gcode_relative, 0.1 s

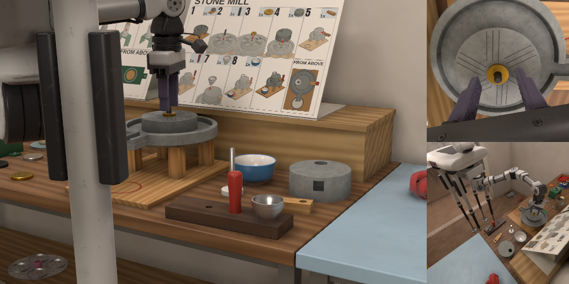R 824 33 164, 0 0 -100, -100 -3 0, 48. Camera -526 -517 435, 92 30 -24, 31 -95 -1

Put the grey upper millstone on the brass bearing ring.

G91 G1 X-1.4 Y-6.7 Z12.1
